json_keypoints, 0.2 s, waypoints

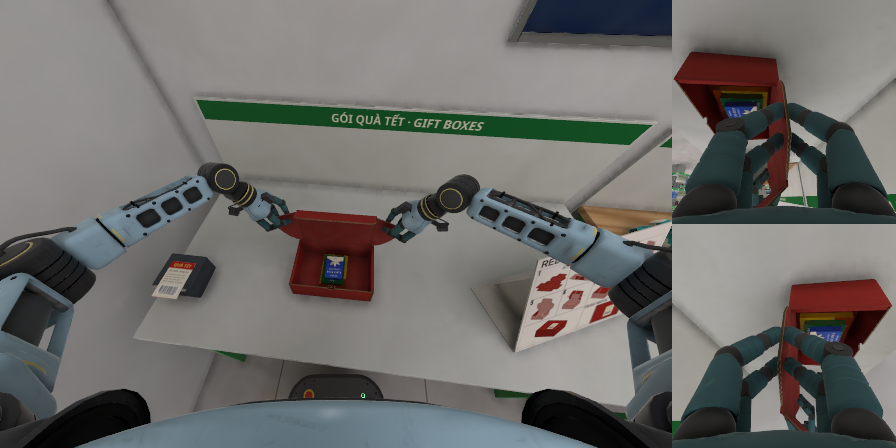R 516 -159 186, 22 43 -87, -96 24 -12, 0, tips 19 -7 130, 19 6 131, -19 5 130, -19 -7 130. L 548 157 187, 14 -48 -87, 99 5 13, 0, tips 19 8 130, 19 -5 131, -19 -5 131, -19 8 131. Base. Head 0 52. Camera 130 0 710, 61 0 -79, 0 -100 0
{"right": {"points": [490.1, -211.4, 290.9, 525.7, -161.8, 187.1, 506.5, -157.1, 184.7], "thumb": [18.7, -7.2, 130.3], "index": [18.6, 5.6, 130.6], "middle": [-18.6, 5.5, 130.2], "ring": [-18.6, -7.3, 130.4]}, "left": {"points": [531.3, 214.0, 291.4, 557.6, 157.3, 188.5, 537.8, 156.3, 186.0], "thumb": [18.5, 7.5, 130.1], "index": [18.6, -5.3, 130.8], "middle": [-18.6, -5.0, 130.8], "ring": [-18.6, 7.7, 130.6]}, "base": [0.0, 0.0, 0.000], "head": [0.000, 0.907]}

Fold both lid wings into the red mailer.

{"right": {"points": [477.1, -206.5, 291.4, 515.6, -160.7, 186.9, 497.3, -152.6, 185.7], "thumb": [18.7, 13.1, 118.7], "index": [18.6, -23.9, 110.8], "middle": [-18.6, -21.1, 112.5], "ring": [-18.6, 21.7, 111.6]}, "left": {"points": [517.4, 210.9, 292.4, 546.8, 158.2, 188.2, 527.3, 153.7, 186.9], "thumb": [18.5, -11.6, 118.9], "index": [18.6, 23.6, 110.5], "middle": [-18.6, 23.6, 111.1], "ring": [-18.6, -20.3, 111.4]}, "base": [0.0, 0.1, 0.000], "head": [-0.002, 0.907]}
